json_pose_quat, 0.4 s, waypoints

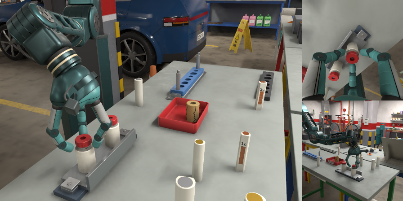R 457 -286 949, 0 -1 -100, -85 -53 1, 45, tips 0 -31 152, 27 16 152, -26 15 152. Base. Camera 894 -466 1246, -69 59 -42, 66 75 -2
{"arm": {"position": [0.457, -0.286, 0.949], "rotation": [0.004, 0.875, -0.485, 0.000], "gripper": 0.045, "thumb": [0.000, -0.031, 0.152], "index": [0.027, 0.016, 0.152], "middle": [-0.026, 0.015, 0.152]}, "base": [0.000, 0.000, 0.000]}

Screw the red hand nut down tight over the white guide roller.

{"arm": {"position": [0.457, -0.286, 0.950], "rotation": [0.001, 0.986, -0.166, -0.001], "gripper": 0.029, "thumb": [0.000, -0.022, 0.153], "index": [0.019, 0.011, 0.153], "middle": [-0.019, 0.011, 0.153]}}
